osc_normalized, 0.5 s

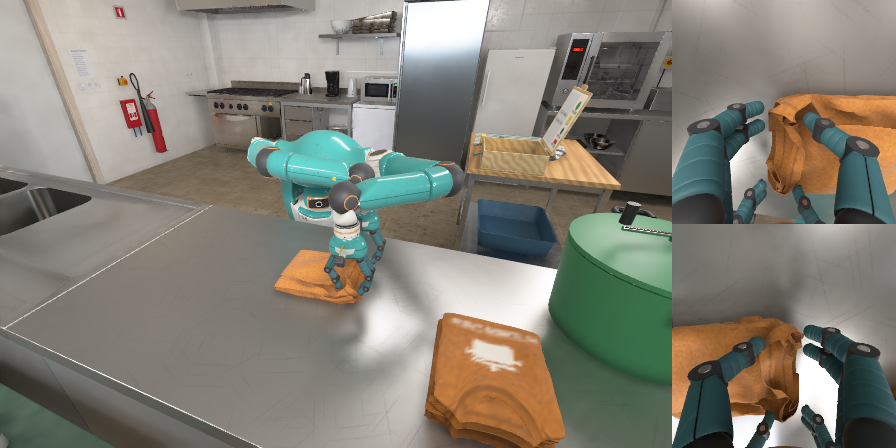R 398 265 54, 0 7 -100, -3 100 7, 43, tips 0 -31 145, 12 29 147, -12 29 147. L 537 268 57, 0 7 -100, 3 -100 -7, 43, tips 0 31 146, 12 -30 146, -12 -29 147. Base. Camera 1146 450 576, -83 -30 -48, -34 94 -1

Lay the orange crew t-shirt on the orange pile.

[-0.003, 0.124, 0.004, 0.176, 0.005, 0.000, 0.28, 0.000, -0.007, 0.000, 0.000, 0.006, 0.000, 0.000, 0.006, 0.000, -0.002, 0.129, 0.006, 0.178, 0.003, 0.001, 0.27, 0.000, 0.008, 0.001, 0.000, -0.006, 0.000, 0.000, -0.006, 0.000, 0.000, 0.000, 0.000]
